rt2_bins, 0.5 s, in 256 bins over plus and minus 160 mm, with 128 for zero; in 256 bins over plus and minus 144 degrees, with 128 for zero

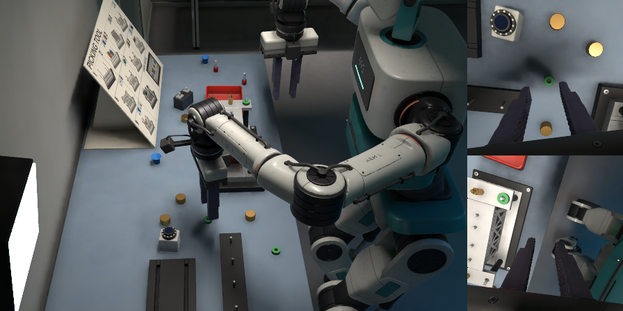R 309 -79 186, 0 0 -100, -98 -20 0, 32. L 490 195 57, -1 0 -100, 30 -95 -1, 45. Base. Camera 453 1086 981, -1 -76 -65, -100 0 2

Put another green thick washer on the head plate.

0 128 128 128 128 128 128 192 132 123 119 128 128 128 166 128 128 128
